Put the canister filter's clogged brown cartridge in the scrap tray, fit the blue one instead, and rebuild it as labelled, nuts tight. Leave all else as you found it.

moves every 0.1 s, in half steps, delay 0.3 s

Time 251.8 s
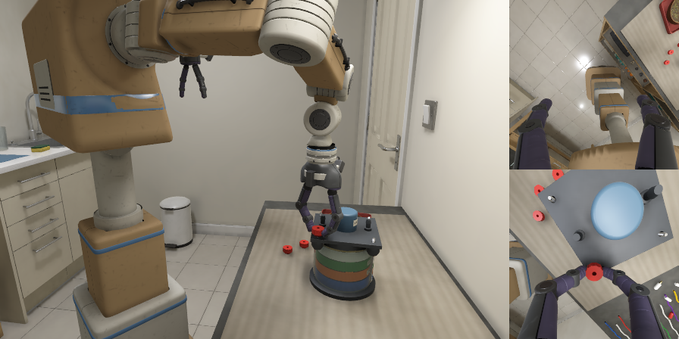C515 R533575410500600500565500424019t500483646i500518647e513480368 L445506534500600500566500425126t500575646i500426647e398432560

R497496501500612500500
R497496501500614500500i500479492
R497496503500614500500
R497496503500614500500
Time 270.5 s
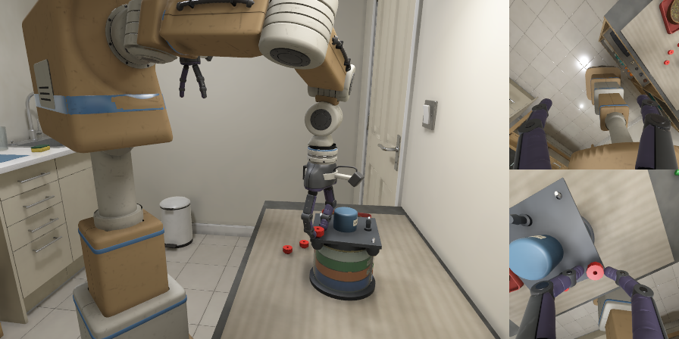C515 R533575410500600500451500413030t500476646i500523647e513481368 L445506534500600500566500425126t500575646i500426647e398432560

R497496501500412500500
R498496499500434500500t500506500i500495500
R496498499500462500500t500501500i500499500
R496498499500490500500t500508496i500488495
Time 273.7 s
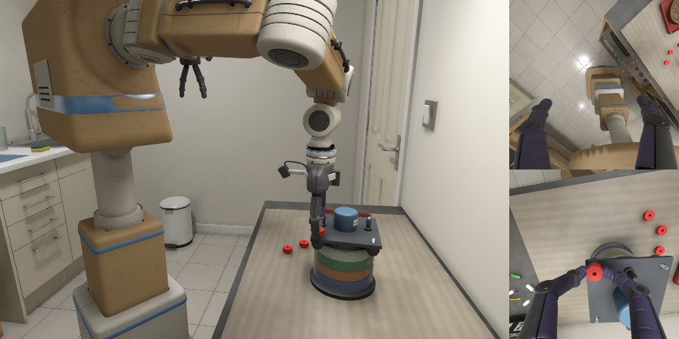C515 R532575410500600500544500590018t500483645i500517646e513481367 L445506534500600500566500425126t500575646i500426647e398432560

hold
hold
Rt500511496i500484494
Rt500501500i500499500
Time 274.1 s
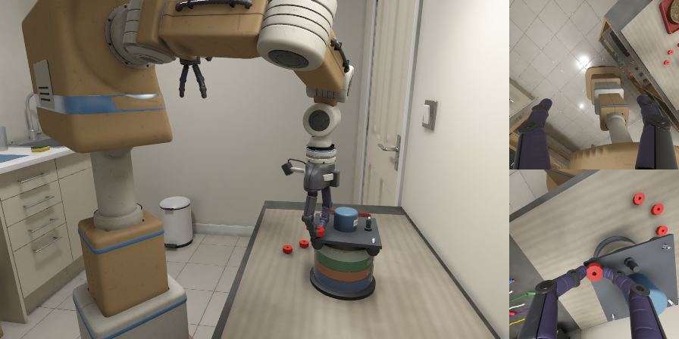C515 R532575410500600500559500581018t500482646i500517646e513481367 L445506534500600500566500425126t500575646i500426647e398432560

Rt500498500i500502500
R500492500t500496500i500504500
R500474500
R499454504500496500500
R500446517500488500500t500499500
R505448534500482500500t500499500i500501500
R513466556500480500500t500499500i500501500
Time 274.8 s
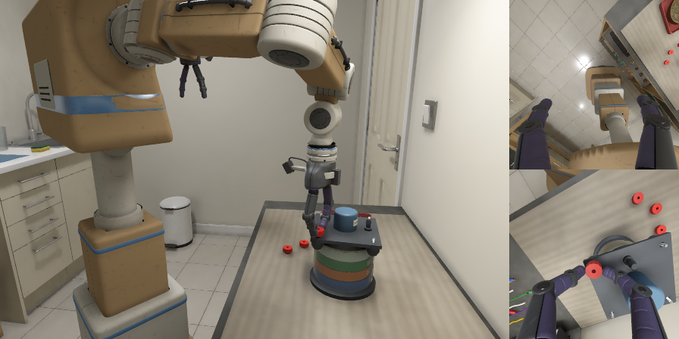C515 R533572410500600500559500581026t500478646i500521646e512480367 L445506534500600500566500425126t500575646i500426647e398432560

R523486577500476500500t500499500i500501500e543492574
R528504596500472500500i500501500e547482596
R532514604498468499500e545478615
R532522604499466497500e534492617
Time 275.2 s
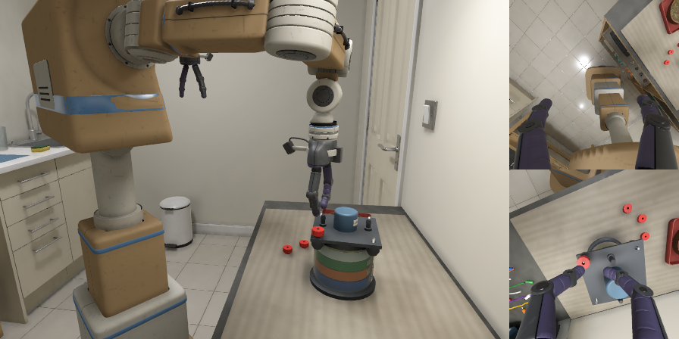C515 R536564419500600501548500588028t500477646i500522646e518479376 L445506534500600500566500425126t500575646i500426647e398432560

R530526603501466498500e523504617
R525534593503470499500
R520542578503474499500
R513558556501474498500
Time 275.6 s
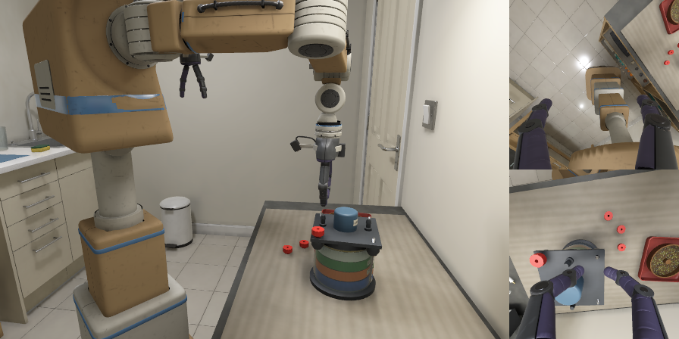C515 R543568442500600500525501597029t500477646i500523646e525477400 L445506534500600500566500425126t500575646i500426647e398432560

R507572539501474498500
R502576518501476498500
R499574504501478498500
R496568499503480499500
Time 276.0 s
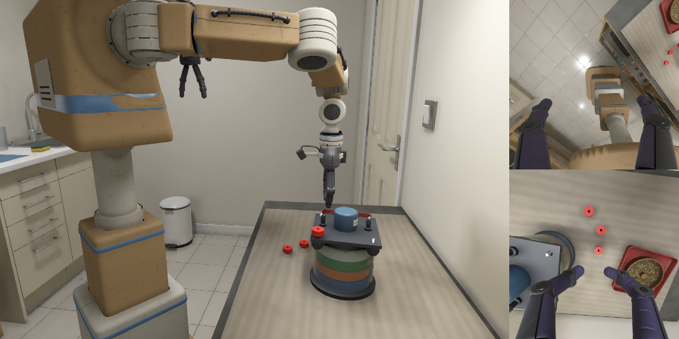C515 R548579457499600500505501600029t500477646i500523646e525484418 L445506534500600500566500425126t500575646i500426647e398432560

R494556498503484499500
R496544499501488498500
R496536499501492498500
R496522499501496498500
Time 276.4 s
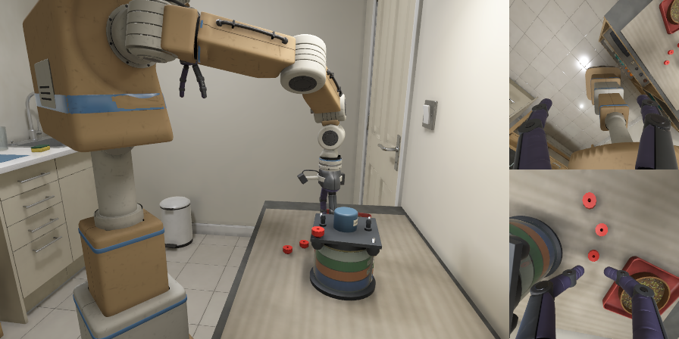C515 R549595458499600500489500599030t500477646i500523646e522493424 L445506534500600500566500425126t500575646i500426647e398432560

R496512499
hold
R496498500
hold
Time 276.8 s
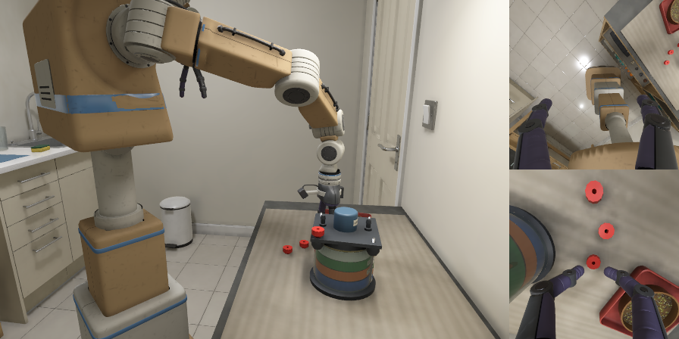C515 R549603458500600500484500599030t500477646i500523646e520497426 L445506534500600500566500425126t500575646i500426647e398432560

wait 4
R495496496
hold
hold
hold
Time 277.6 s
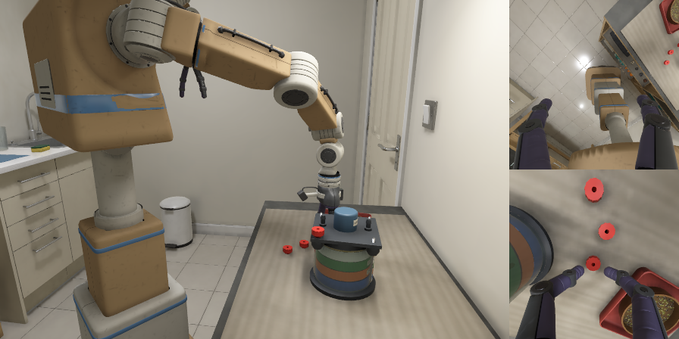C515 R549603458500600500484500599030t500477646i500523646e520498426 L445506534500600500566500425126t500575646i500426647e398432560

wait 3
R494510500
R494524500
R494526498
R494518498t500505500i500496500
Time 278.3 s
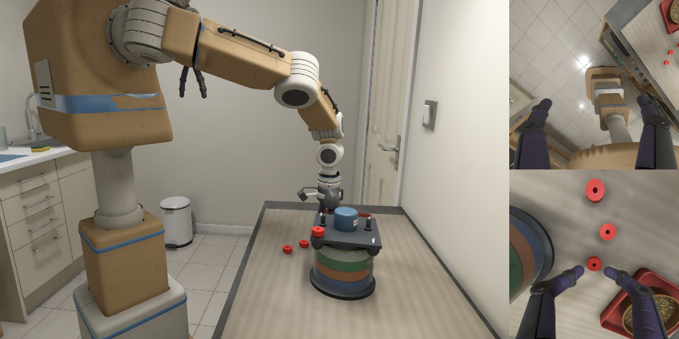C515 R549604458500600500484500599030t500477646i500523646e520498426 L445506534500600500566500425126t500575646i500426647e398432560

R496508499
Rt500505500i500496500
Rt500505500i500496500
Rt500502499i500497499
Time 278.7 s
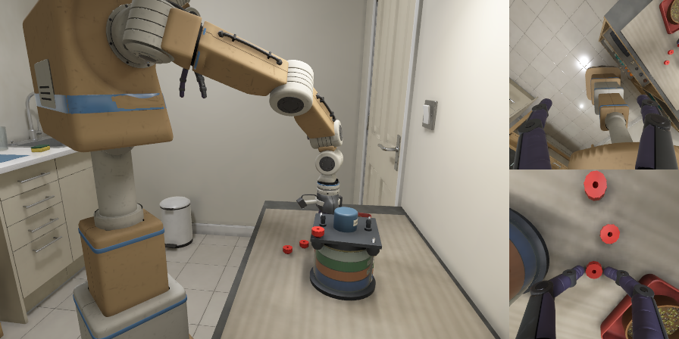C515 R548609458500600500484500599026t500479646i500521646e518502429 L445506534500600500566500425126t500575646i500426647e398432560

Rt500506497i500490496
Rt500511495i500483493
Rt500513495i500481493
hold
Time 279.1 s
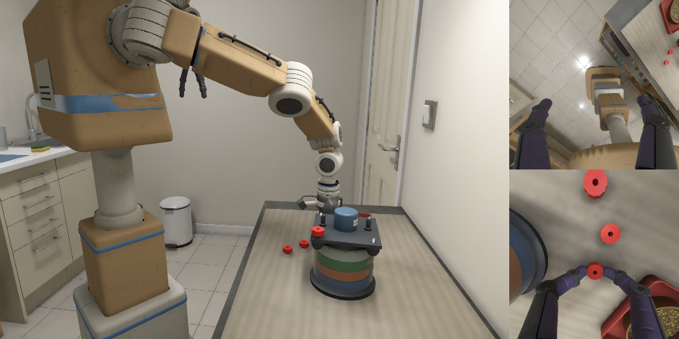C515 R548609458500600500484500599020t500482646i500519646e518502429 L445506534500600500566500425126t500575646i500426647e398432560

R494492498500496500500t500514494i500479491
R494474498500474500500t500515494i500478491
R496452499500448500500t500514494i500479491
R498440495500420500500t500513495i500480492
R498436493500402500500
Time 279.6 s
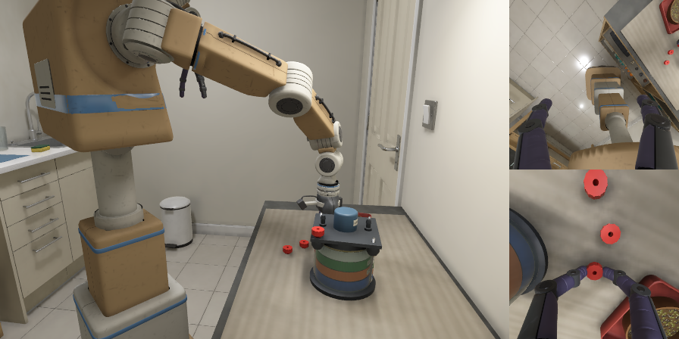C515 R548609458500600500480500598018t500483645i500518646e519500427 L445506534500600500566500425126t500575646i500426647e398432560

R500436494498394499500
R502436490498390499500i500481492e510452485
R503436486500390500500e512464479
R504438484500392500500t500512495e510464480
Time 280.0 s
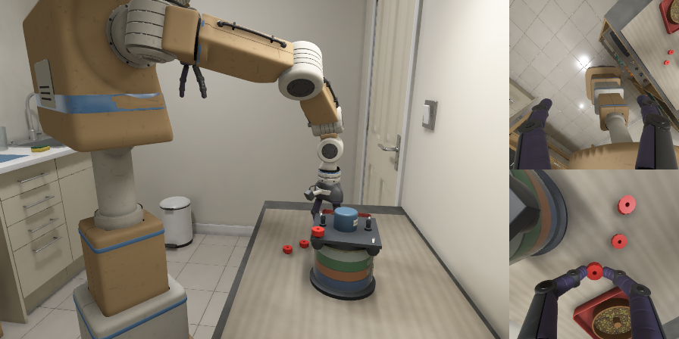C515 R548597457500600501427500568018t500483645i500518646e523488423 L445506534500600500566500425126t500575646i500426647e398432560

R507440481500392500500e507466481
R511440476498390499500e504472478
R513446471498390499500e502474477
R517450466500390500500e503474475
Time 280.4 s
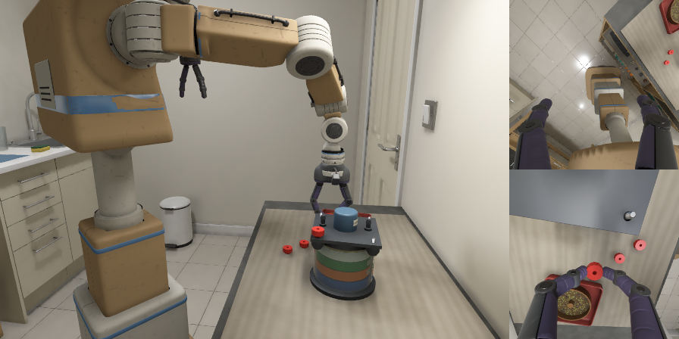C515 R550584455500600501400500494018t500483645i500518646e525479416 L445506534500600500566500425126t500575646i500426647e398432559

R519456460500390500500e501476475
R523462455498388499500e503484475
R524468453498390499500e500494477
R525472450500390500500e498496478
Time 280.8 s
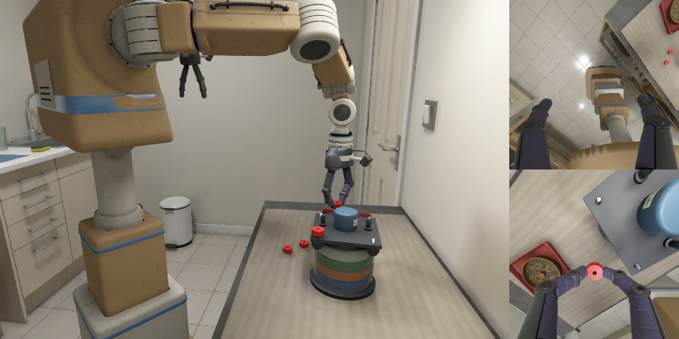C515 R554573448500600501436500423018t500483645i500518646e526473409 L445506534500600500566500425126t500575646i500426647e398432560

R524480451500396500500e499498480
R524486453500404500500
R519498460498440499500
R516508470
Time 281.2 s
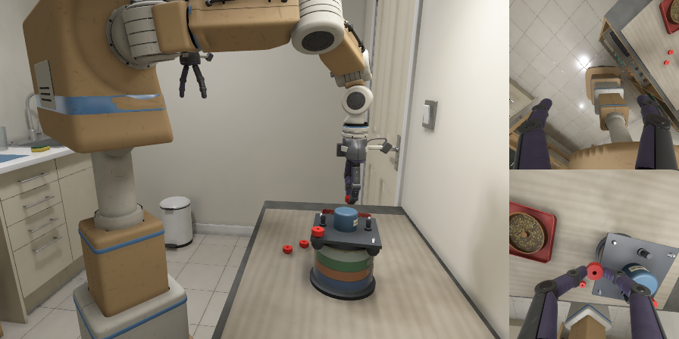C515 R560567437500600500512500401018t500483645i500518646e525472402 L445506534500600500566500425126t500575646i500426647e398432559

R506514483
R500512494
R496504499
hold
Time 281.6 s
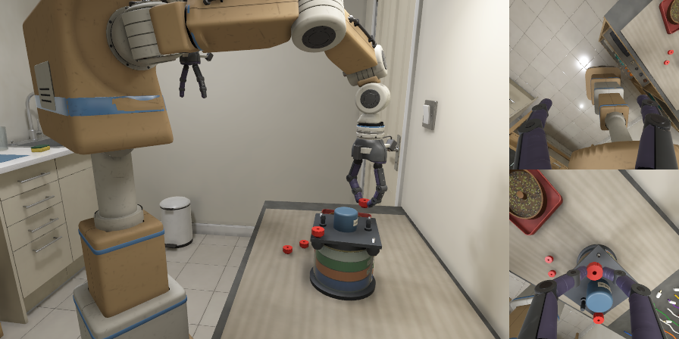C515 R564568430500600499546500411018t500483645i500518646e525472401 L445506534500600500566500425126t500575646i500426647e398432559

hold
hold
hold
hold
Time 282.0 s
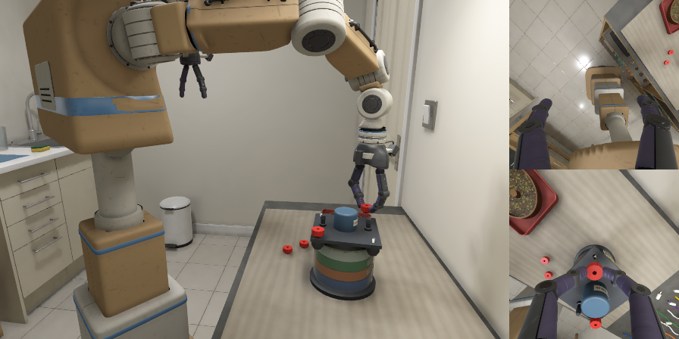C515 R565570429500600499546500411018t500483645i500518646e525473401 L445506534500600500566500425126t500575646i500426647e398432559

hold
R497498501
R501500503
R503502503
R503502503
R505502504
R503502503
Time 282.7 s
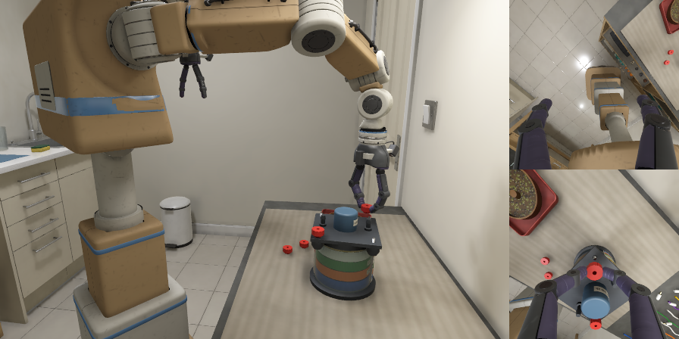C515 R565570429500600499546500411018t500483645i500518646e526474403 L445506534500600500566500425126t500575646i500426647e398432559

R501502503
R499504502
R497506501
R496504500
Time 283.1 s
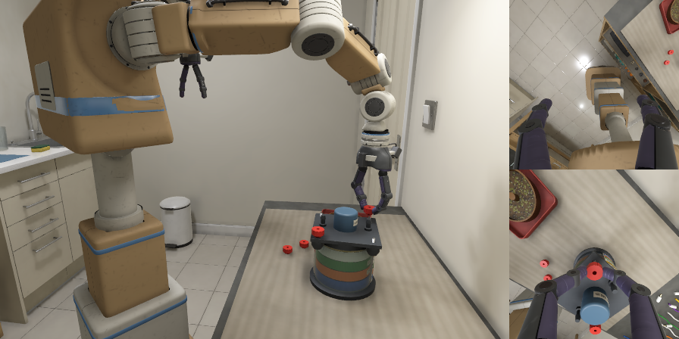C515 R567572430500600499546500411018t500483645i500518646e526475405 L445506534500600500566500425126t500575646i500426647e398432559

R496502499
R496500499
R496500500
R496502500
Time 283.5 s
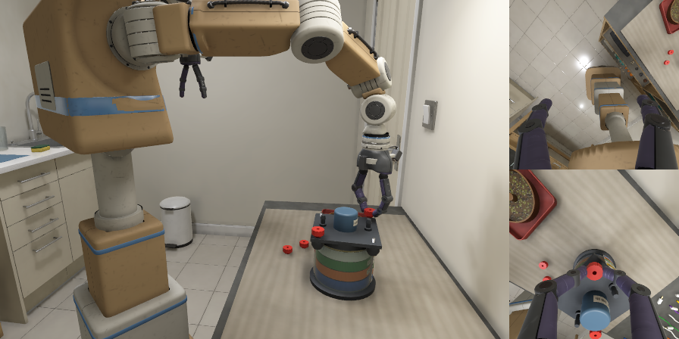C515 R567573431500600499546500411018t500483645i500518646e526476406 L445506534500600500566500425126t500575646i500426647e398432559

R496502500
R496502500
hold
Rt500514495i500480492
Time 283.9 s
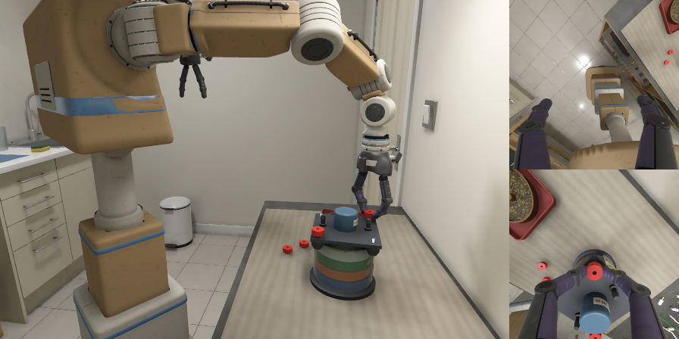C515 R567575430500600499546500411018t500483645i500518646e526477406 L445506534500600500566500425126t500575646i500426647e398432559

R496496500t500514494i500479491
hold
hold
hold
hold
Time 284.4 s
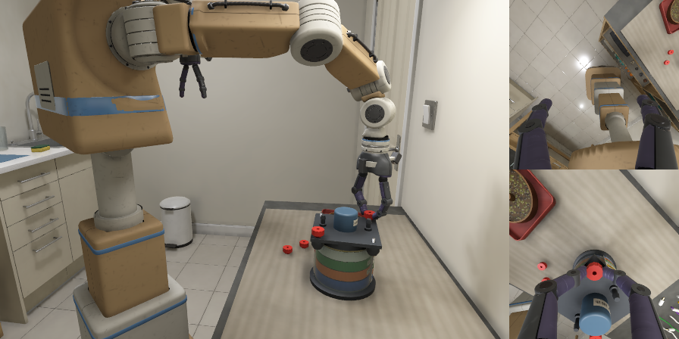C515 R567575430500600499546499411018t500483645i500518646e526477406 L445506534500600500566500425126t500575646i500426647e398432559

hold
R496498499500546500500
R496498500500592500500t500513495i500480492
R496498500500610500500
R496498500500608500500t500512495i500481492
R496496500500610500500i500481493
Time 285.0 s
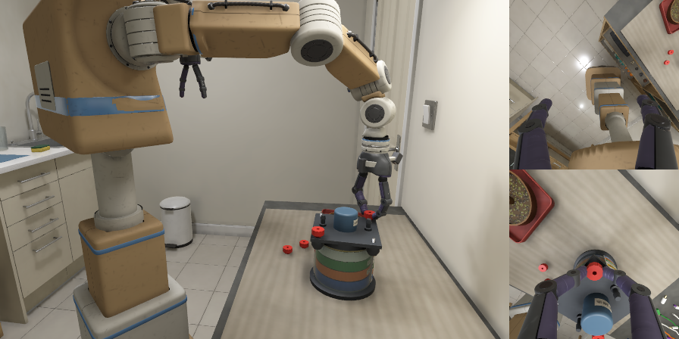C515 R567575430500600499524500403018t500483645i500518646e526478406 L445506534500600500566500425126t500575646i500426647e398432559

R496498500500612500500t500512496
R495498502500612500500i500482493
R495498502500610500500
R497498503500610500500
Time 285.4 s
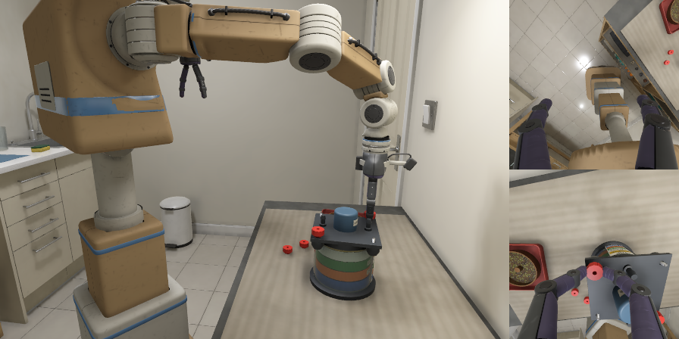C515 R567575430499600500446499416018t500483645i500518646e526482405 L445506534500600500566500425126t500575646i500426647e398432559

R497498503500610500500
R497498503500608500500e497508508
R495498502500612500500
R497498503500610500500e497502508
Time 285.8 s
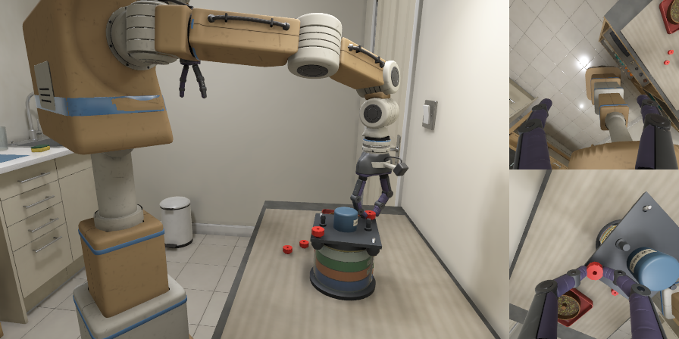C515 R568575430499600500402499483018t500484646i500518646e525485405 L445506534500600500566500425126t500575646i500426647e398432559

R497498503500612500500
R497498503501610498500e502500507
R497498503501610498500
R497498503502610501500e500500506
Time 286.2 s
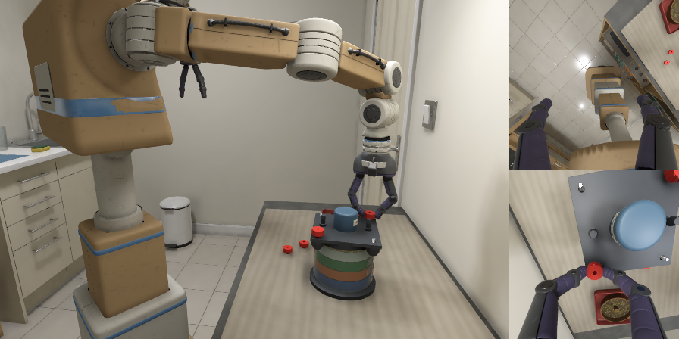C515 R568575430499600500420500561018t500483646i500518646e525485405 L445506534500600500566500425126t500575646i500426647e398433559

R497498503502610501500
R499498502500612500500e500500511
R497498501500610500500
R497498501501610498500e502502505
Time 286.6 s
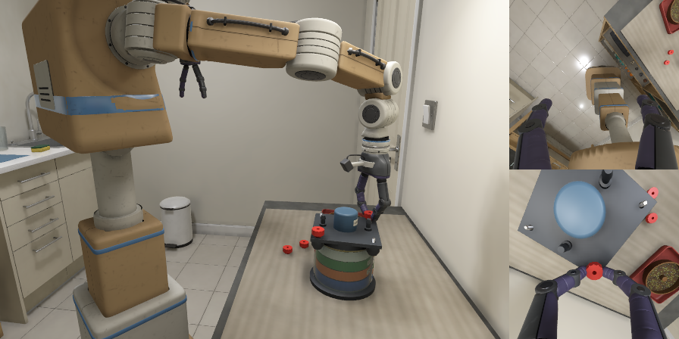C515 R567575430500600500490500599018t500483646i500517646e525485404 L445506534500600500566500425126t500575646i500426647e398433559

R497498501501610498500
R497498501500610500500e500500511
R497498501502612501500
R497498501501610498500e500504504
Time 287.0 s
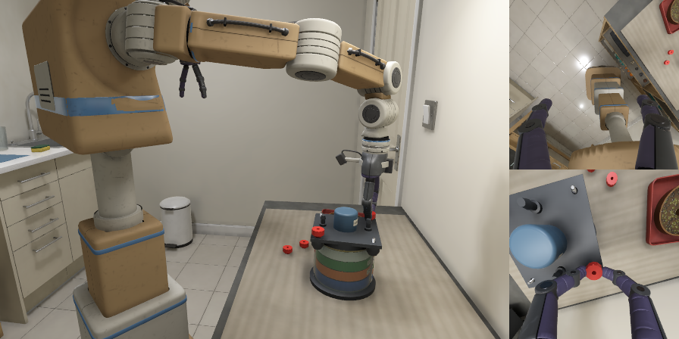C515 R567575430500600500566500575018t500482646i500517646e525486404 L445506534500600500566500425126t500575646i500426647e398432559

R497498501501606498500
R497498501500566500500
hold
hold
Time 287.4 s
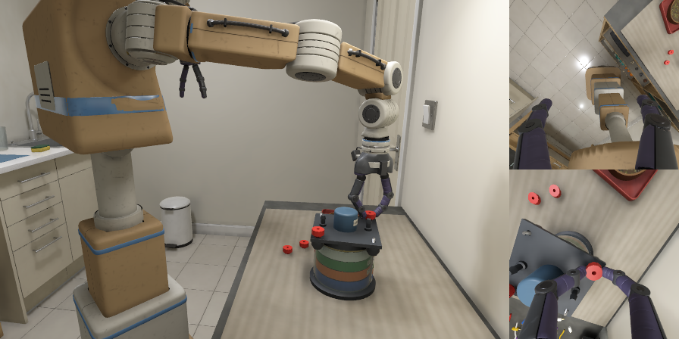C515 R567575430500600500600500503018t500482646i500517646e525486404 L445506534500600500566500425126t500575646i500426647e398432559

hold
R496496500500500500500
Rt500513495i500484494
hold
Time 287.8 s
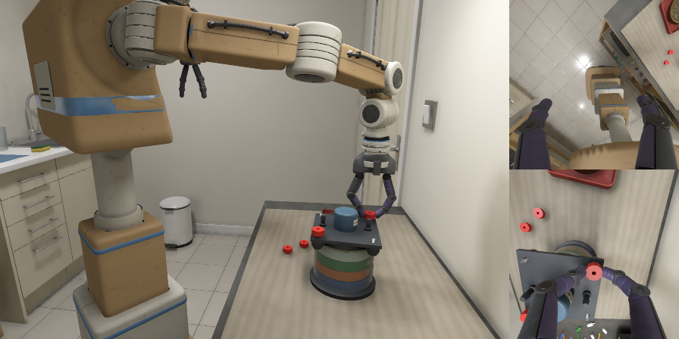C515 R567575430499600500599500483018t500482646i500517646e525486405 L445506534500600500566500425126t500575646i500426647e398432559

hold
R496496500
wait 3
Ri500484494
R496498500t500506498i500492498
